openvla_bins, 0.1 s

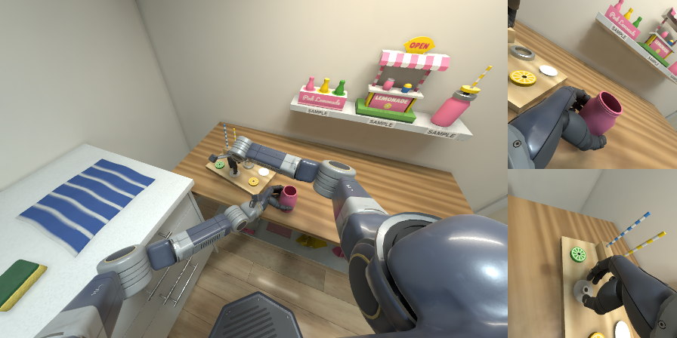R -94 -2 800, 0 68 73, -34 -69 64, 28, tips 15 25 124, 24 69 125, 6 68 125, -10 40 66, -22 39 60. L 138 123 687, 94 24 25, 0 73 -69, 65, tips 15 -7 124, 21 -87 125, 4 -87 125, -12 -87 122, -27 -89 109. Base. Head -19 47. Camera 642, 0 -68 -73

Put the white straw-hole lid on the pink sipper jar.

128 131 131 128 128 128 76 128 128 128 128 128 128 128 128 128 128 128 128 128 128 128 128 128 128 128 128 128 120 128 130 128 128 131 128 128 126 128 128 131 128 128 131 128 128 128 128 128 128
